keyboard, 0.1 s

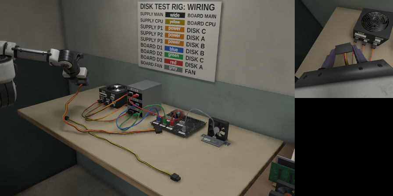R -343 398 1325, 9 70 70, 99 1 -13, 54. Base. Camera 549, 0 34 94, 100 0 0

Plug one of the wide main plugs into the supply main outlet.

> d5 f5 s2 e7 x10
